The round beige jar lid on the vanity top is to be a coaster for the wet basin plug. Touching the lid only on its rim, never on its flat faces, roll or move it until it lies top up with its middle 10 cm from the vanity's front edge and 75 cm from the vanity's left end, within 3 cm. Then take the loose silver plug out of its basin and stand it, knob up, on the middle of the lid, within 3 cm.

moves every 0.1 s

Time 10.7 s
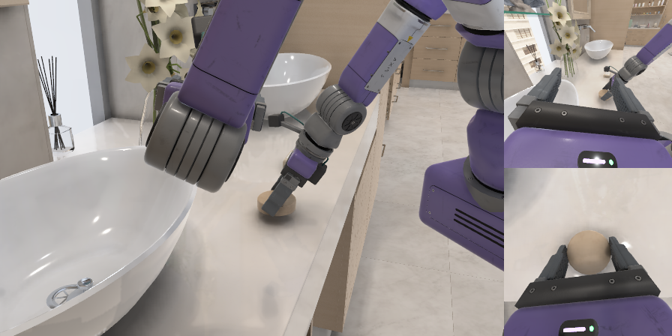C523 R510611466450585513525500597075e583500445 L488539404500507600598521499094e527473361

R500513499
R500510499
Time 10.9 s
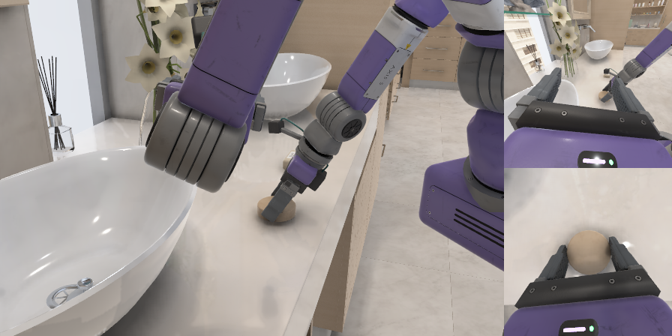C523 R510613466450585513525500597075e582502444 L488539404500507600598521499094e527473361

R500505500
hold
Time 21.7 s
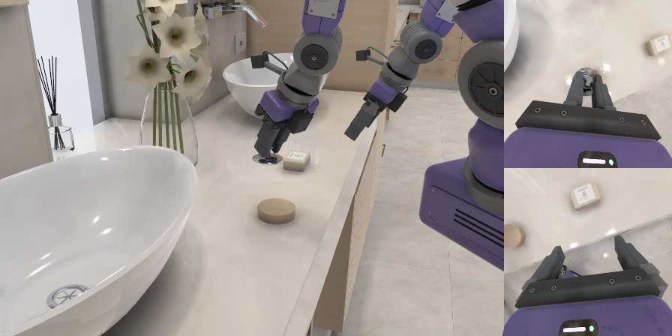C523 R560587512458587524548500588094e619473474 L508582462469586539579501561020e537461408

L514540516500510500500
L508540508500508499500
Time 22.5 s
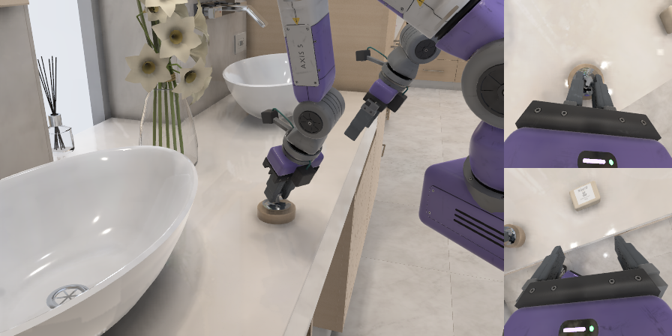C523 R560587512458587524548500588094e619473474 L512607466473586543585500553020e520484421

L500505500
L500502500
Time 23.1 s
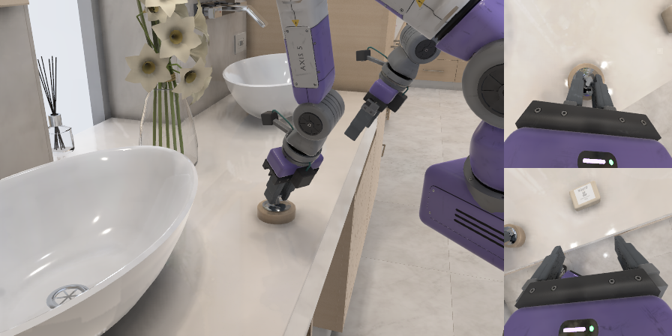C523 R560587512458587524548500588094e619473474 L512607466473586543585500553020e519484422

hold
hold
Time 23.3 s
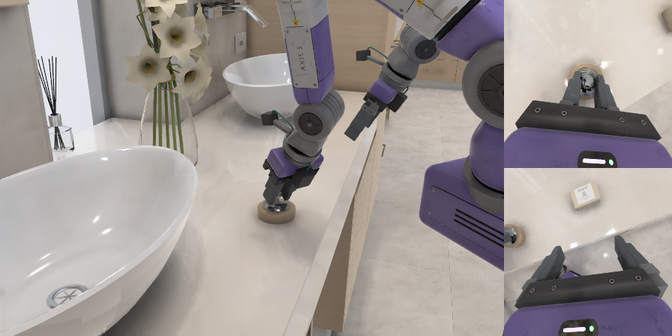C523 R560587512458587524548500588094e619473474 L512607466473587542585500553035e519484422

hold
hold
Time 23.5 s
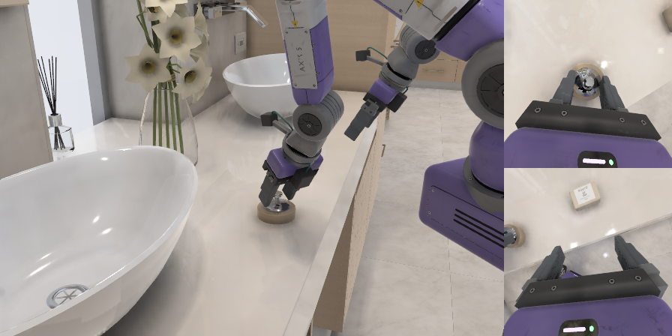C523 R560587512458587524548500588094e619473474 L512608466473587542585500553046e519485422

L500496499500500500517
L499484499
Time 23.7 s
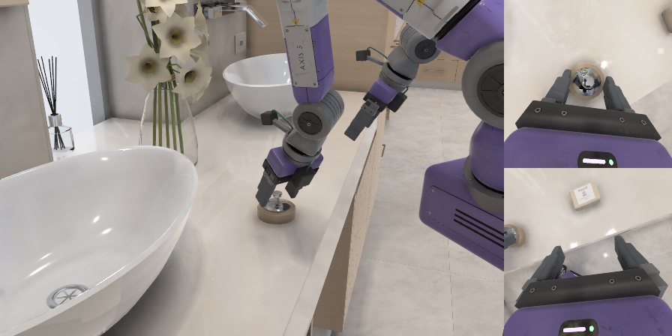C523 R560587512458587524548500588094e619473474 L512606466474587542585500553063e519484422

L498471499500500500529e516472489
L495461497498499499500
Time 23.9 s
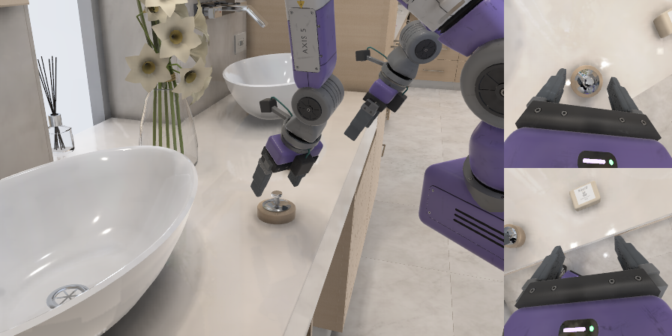C523 R560587512458587524548500588094e619473474 L511599466474587542585500553085e523478419

L493457495496498498516
L492459494495498497500
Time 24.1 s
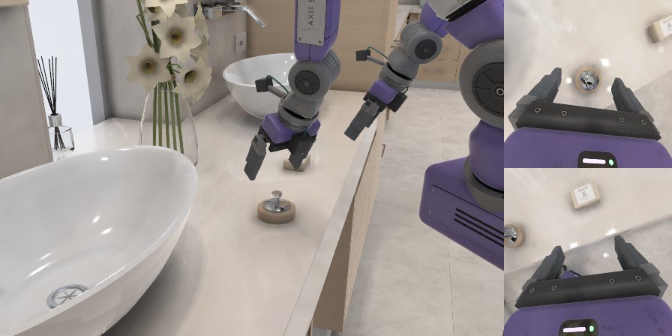C523 R560587512458587524548500588094e619473474 L509589464474589539584500555094e529470415

L492463494496498497500
L493469495497498498500
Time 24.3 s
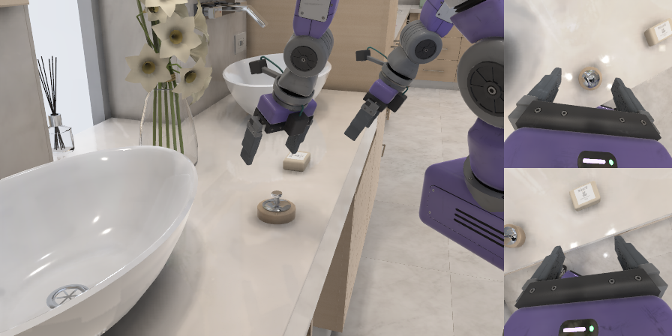C523 R560587512458587524548500588094e619473474 L508581463476590536583500556094e536463412

L495476496497498498500
L497487499
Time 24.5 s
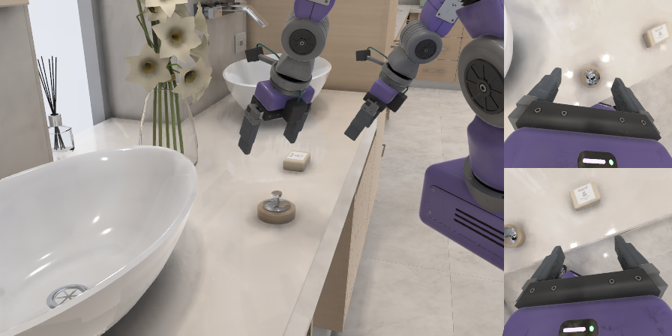C523 R560587512458587524548500588094e619473474 L507576462477591534582500557094e542459411

hold
hold
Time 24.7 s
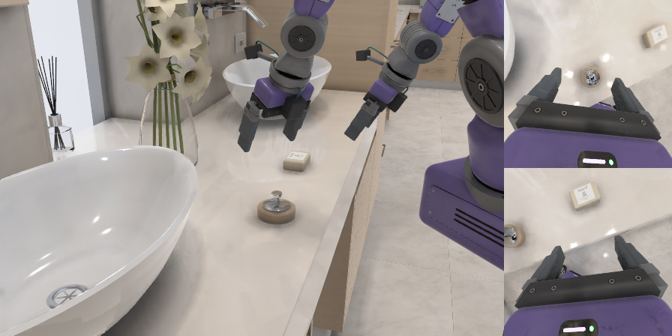C523 R560587512458587524548500588094e619473474 L507576462477591534582500557094e544458412

hold
hold
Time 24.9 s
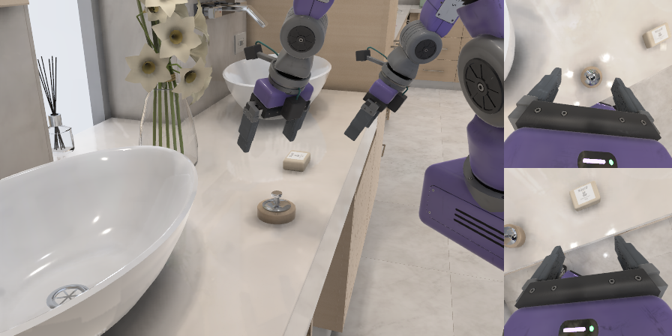C523 R560587512458587524548500588094e619473474 L507576462477591534582500557094e544459412

hold
hold
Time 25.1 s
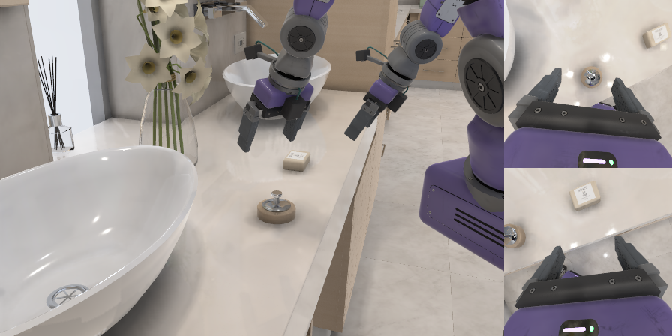C523 R560587512458587524548500588094e619473474 L507576462477591534582500557094e544459412

hold
hold
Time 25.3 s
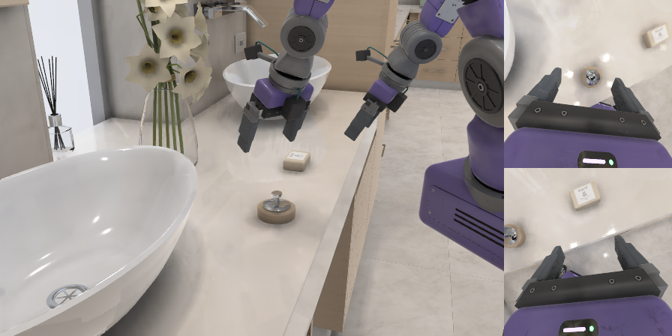C523 R560587512458587524548500588094e619473474 L507577462477591534582500557094e544459412

hold
hold
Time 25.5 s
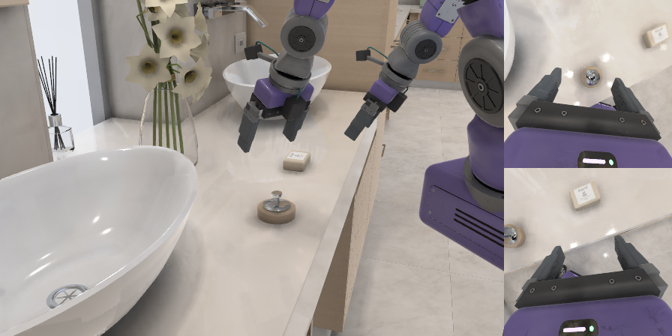C523 R560587512458587524548500588094e619473474 L507577462477591534582500557094e544459412

hold
hold
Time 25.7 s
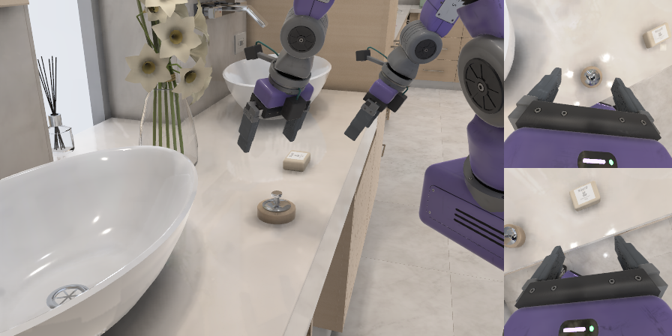C523 R560587512458587524548500588094e619473474 L507577462477591534582500557094e544459412

hold
hold
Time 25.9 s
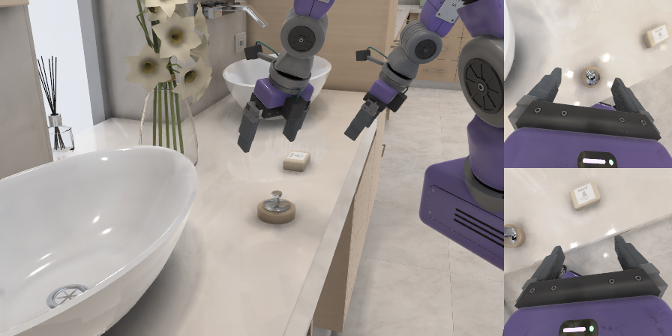C523 R560587512458587524548500588094e619473474 L507577462477591534582500557094e544459412

done
